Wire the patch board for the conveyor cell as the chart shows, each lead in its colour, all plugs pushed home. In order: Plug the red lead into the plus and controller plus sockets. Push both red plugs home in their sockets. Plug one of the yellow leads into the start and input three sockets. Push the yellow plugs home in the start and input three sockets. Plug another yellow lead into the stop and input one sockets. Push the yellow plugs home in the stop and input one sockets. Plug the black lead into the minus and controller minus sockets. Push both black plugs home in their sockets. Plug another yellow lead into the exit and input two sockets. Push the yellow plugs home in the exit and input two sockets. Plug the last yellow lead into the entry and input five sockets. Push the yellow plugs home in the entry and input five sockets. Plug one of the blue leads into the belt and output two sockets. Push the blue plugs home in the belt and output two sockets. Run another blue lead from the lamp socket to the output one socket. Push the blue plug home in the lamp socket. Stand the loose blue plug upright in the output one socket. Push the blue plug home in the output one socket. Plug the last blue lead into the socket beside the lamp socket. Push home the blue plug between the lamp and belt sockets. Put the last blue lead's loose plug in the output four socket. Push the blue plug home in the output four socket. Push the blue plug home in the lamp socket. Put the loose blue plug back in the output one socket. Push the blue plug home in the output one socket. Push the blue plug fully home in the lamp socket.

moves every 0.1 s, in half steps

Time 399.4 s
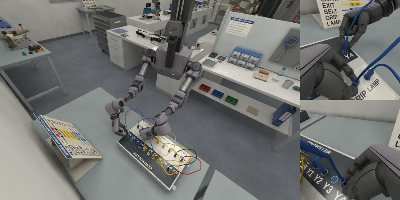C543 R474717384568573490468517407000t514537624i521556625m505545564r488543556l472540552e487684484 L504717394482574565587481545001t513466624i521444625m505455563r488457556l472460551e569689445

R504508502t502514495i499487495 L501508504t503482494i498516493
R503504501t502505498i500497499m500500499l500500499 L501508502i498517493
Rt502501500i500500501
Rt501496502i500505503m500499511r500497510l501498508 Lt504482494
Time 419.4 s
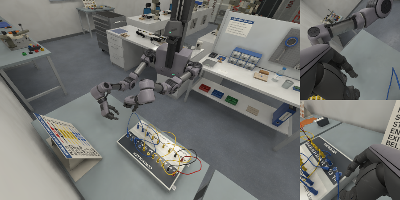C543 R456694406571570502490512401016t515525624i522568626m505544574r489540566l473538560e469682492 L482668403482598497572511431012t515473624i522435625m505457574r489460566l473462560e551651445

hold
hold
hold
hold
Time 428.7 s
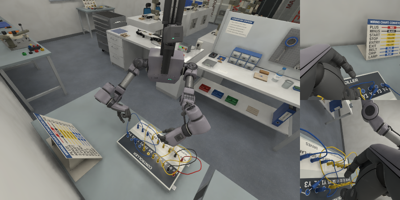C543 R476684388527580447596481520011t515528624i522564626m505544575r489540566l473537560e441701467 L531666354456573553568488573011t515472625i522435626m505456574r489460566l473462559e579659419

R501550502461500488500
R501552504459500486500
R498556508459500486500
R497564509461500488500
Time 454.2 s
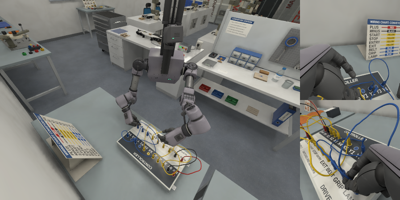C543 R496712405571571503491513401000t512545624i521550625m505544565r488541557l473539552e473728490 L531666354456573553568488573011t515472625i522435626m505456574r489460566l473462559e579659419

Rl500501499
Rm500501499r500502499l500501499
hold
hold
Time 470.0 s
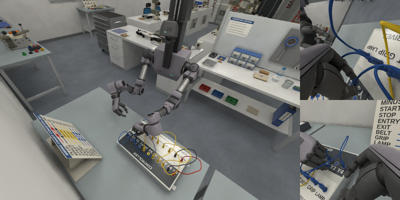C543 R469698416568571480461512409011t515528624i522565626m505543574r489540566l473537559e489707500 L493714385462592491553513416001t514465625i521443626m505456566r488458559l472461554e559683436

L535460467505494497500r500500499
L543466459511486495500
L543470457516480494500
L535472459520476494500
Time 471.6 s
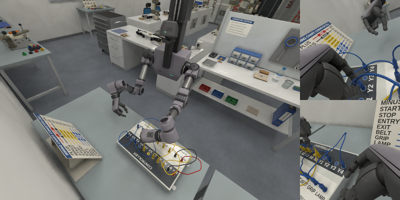C543 R469698416568571480461512409011t515528624i522565626m505543574r489540566l473537559e489707501 L506697367479594525596525487001t514465625i521443626m505455565r488458557l472460553e568664423

L497494492522468490500
L497494492523470492500
L496496491523470492500
L498494489523470492500
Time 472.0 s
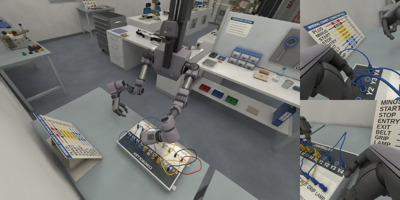C543 R469698416568571480461512409011t515528624i522565626m505543574r489540566l473537559e489707500 L506696366478591536597518513001t514465625i521443626m505455565r488458557l472460553e569665424

L496496491523468492500
L497496492522470490500
L497496492522470490500
L496494491523468492500
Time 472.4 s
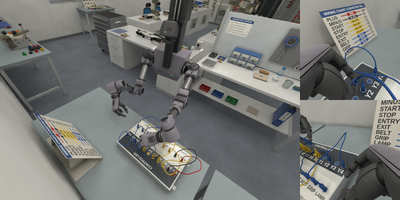C543 R469698416568571480461512409011t515528624i522565626m505543574r489540566l473537559e489707500 L505695364475586545593508536001t514465625i521443626m505455565r488458557l472460553e569666424

L496496491523468492500
L497498492525470491500
L497498492525470491500
L496498491522470490500
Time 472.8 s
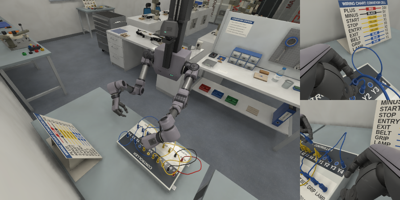C543 R469698416568571480461512409011t515528624i522565626m505543574r489540566l473537559e489707500 L504694363469578554583494556001t514465625i521443626m505455565r488458557l472460553e568667424

L496498493521470491500
L497498495519476492500
L498500497516482494500
L498500497508490497500
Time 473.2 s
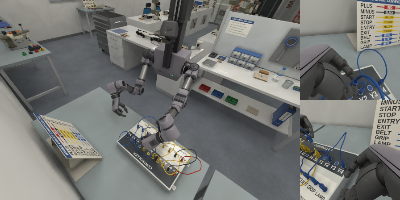C543 R469698416568571480461512409011t515528624i522565626m505543574r489540566l473537559e489707500 L504693362464573558572482567001t514465625i521443626m505455565r488458557l472460553e568667425

L499500498502496499500
hold
hold
L497518502500498500500t502489497i499512496
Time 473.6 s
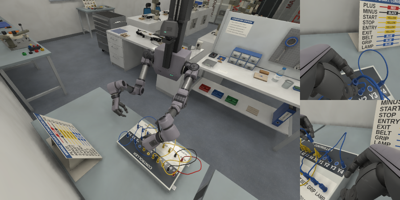C543 R469698416568571480461512409011t515528624i522565626m505543574r489540566l473537559e489707500 L503694362463572558570480569001t514465625i521443626m505455565r488458557l472460553e568667425

L493540504503494501500t503484495i499517493
L489564509504492502500t503482494i498518492m500500499r500499499l500500499
L488574508504490502500t504482494
L490572507503492501500m500500498
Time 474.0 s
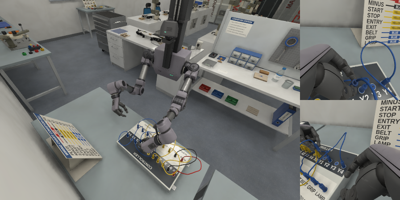C543 R469698416568571480461512409011t515528624i522565626m505543574r489540566l473537559e489707500 L501705363459571558566479572000t511465624i521444626m505455564r488457557l472460552e568675427

L495554503t506482494r500500499l500499499
L498538501
L500524500
L500514500
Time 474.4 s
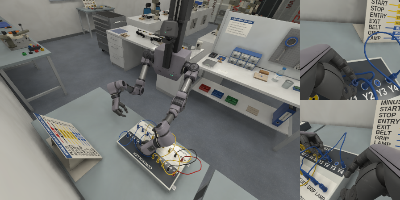C543 R469698416568571480461512409011t515528624i522565626m505543574r489540566l473537559e489707500 L501714363459571557565479573000t512465624i521444626m505455562r488457556l472459551e568678428

hold
hold
hold
L501502502
L504504502
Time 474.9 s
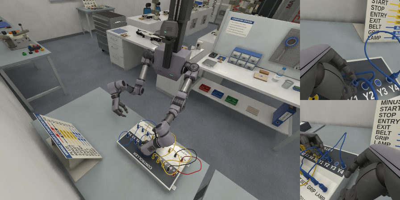C543 R469698416568571480461512409011t515528624i522565626m505543574r489540566l473537559e489707500 L501714363459571557565479573000t512465624i521444626m505455562r488457556l472459551e568678428

L504506502
L503506501
L500508500
L500510500
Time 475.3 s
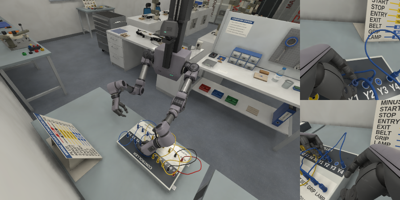C543 R469698416568571480461512409011t515528624i522565626m505543574r489540566l473537559e489707501 L501715364459571557565479573000t512465624i521444626m505455561r488457556l472459551e568679429

hold
hold
L502500503
L502494503
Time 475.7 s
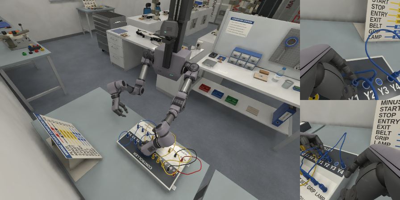C543 R469698416568571480461512409011t515528624i522565626m505543574r489540566l473537559e489707501 L501715363459571557565479573000t512465624i521444626m505455561r488457556l472459551e568679429

hold
L500498500
hold
hold
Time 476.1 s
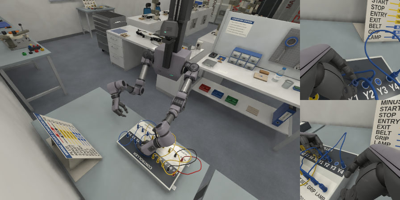C543 R469698416568571480461512409011t515528624i522565626m505543574r489540566l473537559e489707500 L501714364459571557565479573001t512465624i521444626m505455562r488457556l472459551e568679429

hold
L503500501
L503502501
L503506501
L500508500
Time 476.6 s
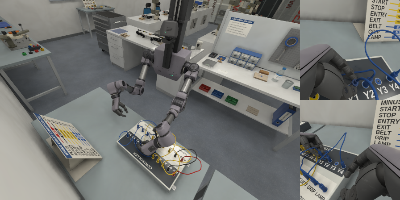C543 R469698416568571480461512409011t515528624i522565626m505543574r489540566l473537559e489707500 L501715364459571557565479573001t512465624i521444626m505455562r488457556l472459551e568680429

L500510500
hold
hold
hold
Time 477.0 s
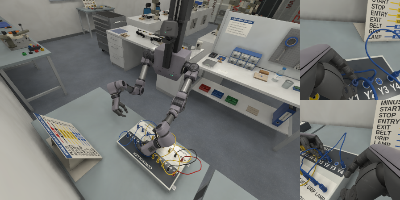C543 R469698416568571480461512409011t515528624i522565626m505543574r489540566l473537559e489707501 L501715363459571557565479573000t512465624i521444626m505455561r488457556l472459551e568679429

L501498502
L501494502
L501494502
hold
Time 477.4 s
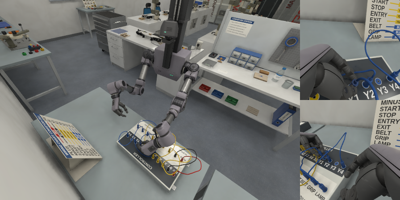C543 R469698416568571480461512409011t515528624i522565626m505543574r489540566l473537559e489707500 L501714364459571557565479573001t512465624i521444626m505455562r488457556l472459551e568680429

hold
hold
hold
L497502499
L497504499
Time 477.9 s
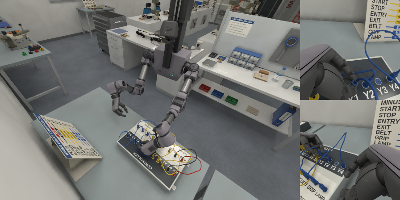C543 R469698416568571480461512409011t515528624i522565626m505543574r489540566l473537559e489707500 L501714364459571557565479573001t512465624i521444626m505455562r488457556l472459551e568679429

L500506500
L501508502
L501510502
hold
